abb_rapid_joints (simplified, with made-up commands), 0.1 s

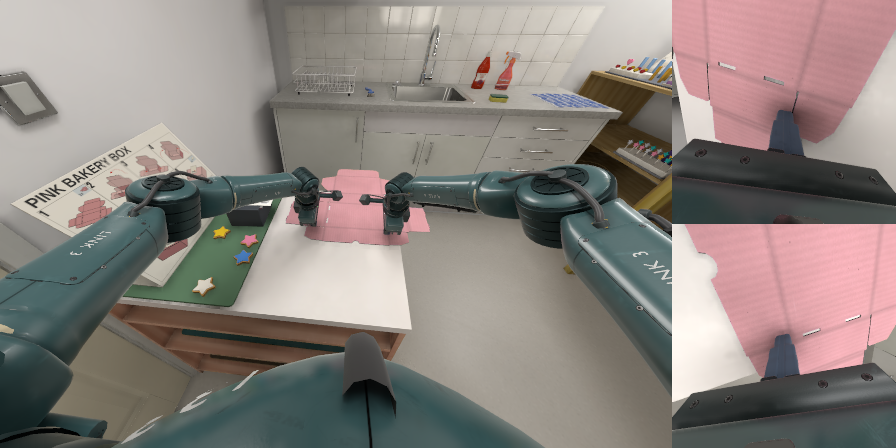R joints 88 8 -126 51 -79 51 -46, 637 -105 17, 26 -1 -96, 96 2 26, 0. L joints 79 15 -104 51 -100 57 -47, 652 138 16, 30 0 -95, -95 -1 -30, 0. Torso joints 398. Base. Head 6 43. Camera 111 8 530, 72 7 -69, 10 -100 0
T_ROB_R: MoveAbsJ [88.3,7.6,-125.6,50.6,-79.1,50.6,-46.4], v10, fine, tool0;
T_ROB_R: g_MoveTo 0.0;
T_ROB_L: MoveAbsJ [79.5,14.9,-103.8,50.5,-100.0,57.2,-47.3], v10, fine, tool0;
T_ROB_L: g_MoveTo 0.0;
Set_torso [397.6];
Set_base [0.0,0.0,0.0];
Set_head [5.7,43.4];

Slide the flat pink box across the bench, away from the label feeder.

T_ROB_R: MoveAbsJ [87.5,7.3,-125.9,50.1,-79.6,49.7,-46.1], v40, fine, tool0;
T_ROB_L: MoveAbsJ [78.7,14.4,-104.0,49.5,-100.4,56.3,-47.4], v40, fine, tool0;
T_ROB_L: g_MoveTo 0.3;
Set_base [0.0,0.1,0.0];
